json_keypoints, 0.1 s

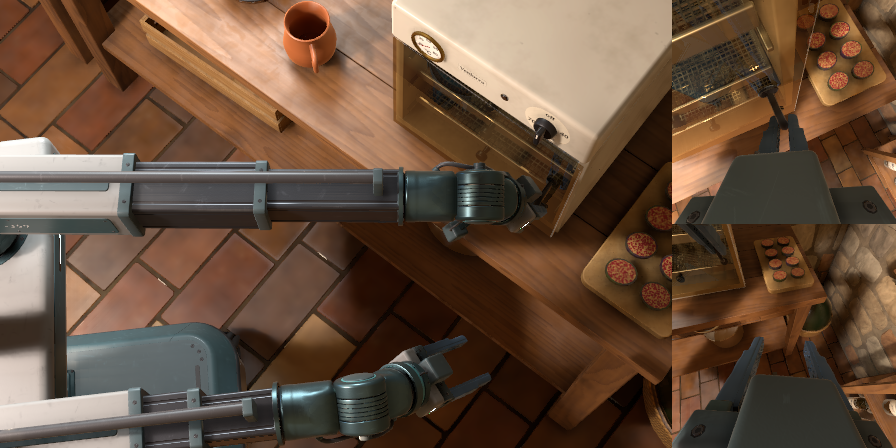R 723 -97 219, 64 30 -71, 41 -91 0, 50. L 859 132 181, 46 21 -86, 42 -91 0, 10. Camera 586 -371 1606, -2 34 -94, 99 -10 -6
{"right": {"points": [646.1, -132.5, 303.6, 708.9, -65.1, 219.1, 737.8, -128.8, 218.8]}, "left": {"points": [804.3, 107.0, 284.5, 865.3, 118.8, 180.8, 852.8, 145.7, 180.7]}}

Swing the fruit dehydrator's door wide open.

{"right": {"points": [646.1, -132.8, 303.6, 708.8, -65.4, 219.0, 737.8, -129.2, 218.7]}, "left": {"points": [777.5, 96.0, 284.7, 837.5, 107.0, 180.8, 830.7, 125.8, 180.8]}}
